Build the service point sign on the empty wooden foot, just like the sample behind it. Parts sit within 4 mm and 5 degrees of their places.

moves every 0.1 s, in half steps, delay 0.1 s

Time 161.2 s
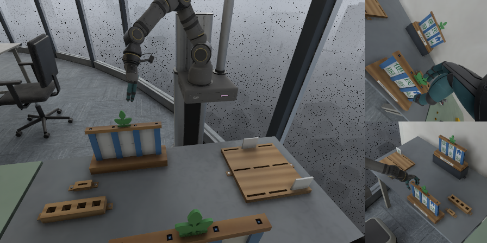C534 R454583416477597496519500402046t512510604i517568605m503568605e497506503

hold
hold
hold
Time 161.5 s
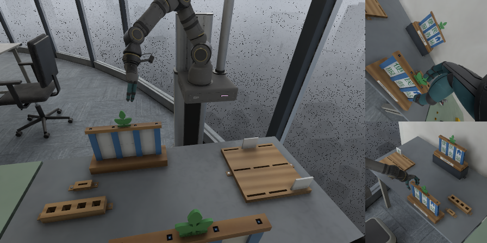C534 R454583416477597496519500402046t512510604i517568605m503568605e497506503

done
